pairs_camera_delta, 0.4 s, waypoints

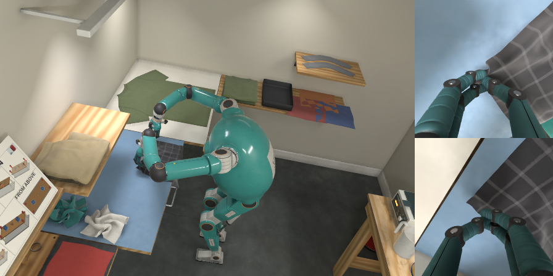R -351 -6 2260, -31 71 64, 57 67 -47, 0, tips 0 4 142, 12 2 143, -12 1 145. L -385 150 2065, -31 71 64, 77 -21 60, 0, tips 0 4 144, 12 -4 146, -12 4 143. Base. Camera 2351, 13 -75 -64

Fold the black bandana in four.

R: position x=-2 y=-2 z=-3 rotation rx=+0.1 ry=-0.7 rz=+0.8 grip=+1 thumb thumb_x=+0 thumb_y=+6 thumb_z=-4 index index_x=+0 index_y=-3 index_z=-1 middle middle_x=+0 middle_y=-9 middle_z=-4 | L: position x=-3 y=-3 z=-2 rotation rx=+0.1 ry=-0.7 rz=+0.8 thumb thumb_x=+0 thumb_y=-20 thumb_z=-12 index index_x=+0 index_y=+19 index_z=-10 middle middle_x=+0 middle_y=+9 middle_z=-6
